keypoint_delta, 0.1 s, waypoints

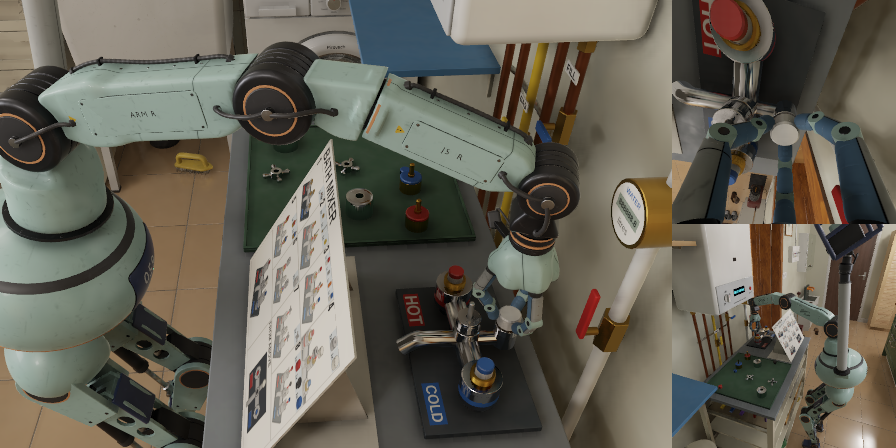R 260 729 618, -1 100 0, 98 1 -22, 29, tips 0 -21 147, 20 10 146, -19 13 146. Base. Camera 827, 0 66 75, 100 0 0

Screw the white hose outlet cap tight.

R501500500533500519465499477t500510496i486497495m510490495 B499500500
